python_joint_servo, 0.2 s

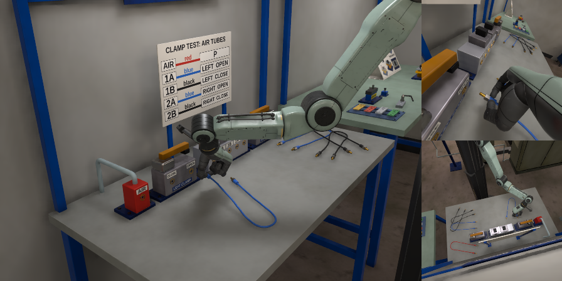R joints -4 26 63 -32 -99 137, 633 -85 59, 29 -9 -95, -63 -77 -12, 1, tips 23 41 129, 25 67 131, 8 55 75, -13 52 67. Torso joints 829. Base. Camera 509 1103 689, 9 -92 -38, -100 -8 -2
arm.servo_j([-0.074, 0.450, 1.094, -0.554, -1.733, 2.400])
arm.gripper.move(0.001)
arm.move_thumb(0.023, 0.041, 0.129)
arm.move_index(0.025, 0.067, 0.131)
arm.move_middle(0.008, 0.055, 0.075)
arm.move_ring(-0.013, 0.052, 0.067)
torso.move(0.829)
base.move(0.000, 0.000, 0.000)

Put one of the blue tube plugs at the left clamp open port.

arm.servo_j([-0.042, 0.510, 0.995, -0.531, -1.712, 2.308])
arm.gripper.move(0.000)
arm.move_thumb(0.024, 0.049, 0.125)
arm.move_index(0.026, 0.061, 0.128)
arm.move_ring(-0.013, 0.051, 0.067)
